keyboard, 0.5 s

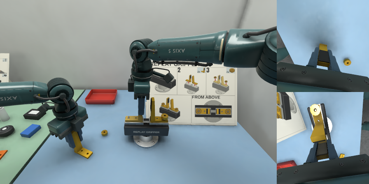R 10 289 394, -1 100 -1, -2 -1 -100, 24. L -226 388 332, -1 100 0, 42 1 91, 24. Base. Head 1 29. Camera 1219, 0 49 87, 100 0 0

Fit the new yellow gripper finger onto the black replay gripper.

R> d1 r36 x14 L> d7 r28 w2 q7 x14
